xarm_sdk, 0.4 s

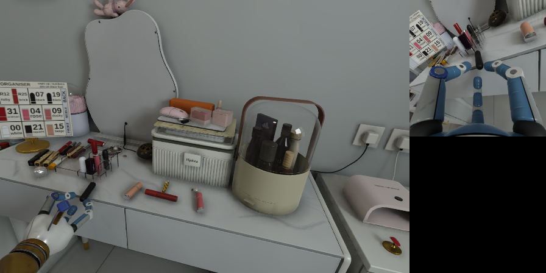R 430 -65 15, 62 77 -10, 34 -39 -86, 28, tips 0 -22 147, 19 11 147, -19 11 146. Base. Camera 370 -594 419, 63 67 -39, 75 -65 9
arm.set_servo_cartesian([430.2, -65.5, 15.0, -96.8, -30.5, -35.4])
arm.set_gripper_position(168)
arm.move_thumb(0.0, -22.3, 146.5)
arm.move_index(19.0, 11.2, 147.0)
arm.move_middle(-18.9, 10.9, 146.4)
base.move(0.0, 0.0, 0.0)

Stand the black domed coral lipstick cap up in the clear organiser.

arm.set_servo_cartesian([442.6, -54.6, 10.6, -96.8, -29.8, -33.9])
arm.set_gripper_position(170)
arm.move_thumb(0.0, -22.5, 146.6)
arm.move_index(19.4, 11.3, 147.1)
arm.move_middle(-19.1, 10.9, 147.1)
base.move(0.0, 0.2, 0.0)
